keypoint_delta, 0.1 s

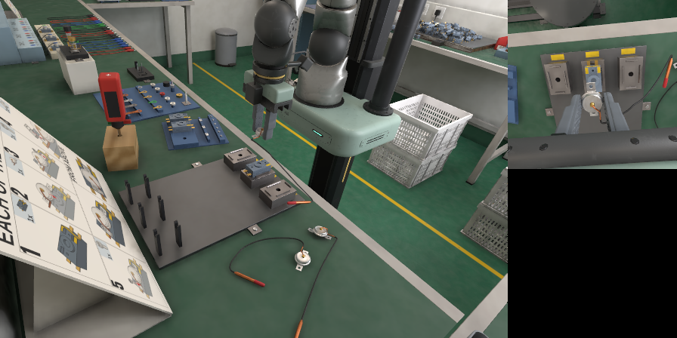R 48 351 621, -1 100 3, 58 3 -82, 29. Base. Camera 503, 5 60 80, 100 -8 0

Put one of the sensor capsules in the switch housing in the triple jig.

R501537501504500491493500506
